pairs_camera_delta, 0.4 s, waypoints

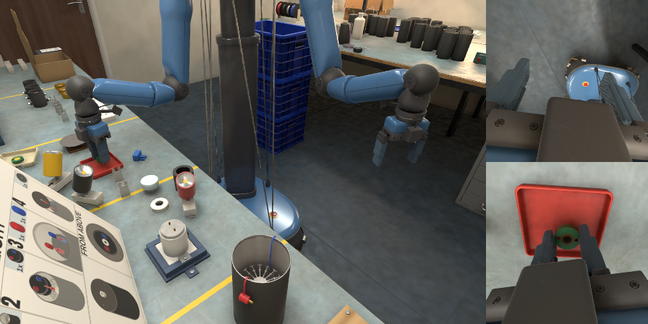R -455 -18 973, -1 83 55, -85 -30 44, 33. L 423 -9 847, 1 83 56, -99 8 -10, 94. Base. Camera 560, -1 -83 -56

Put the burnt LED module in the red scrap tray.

R: position x=+1 y=+13 z=+9 rotation rx=+0.1 ry=+0.2 rz=-0.2 grip=-5 | L: position x=+0 y=+0 z=+0 | base forward=+0 left=+0 turn_left=+0.0
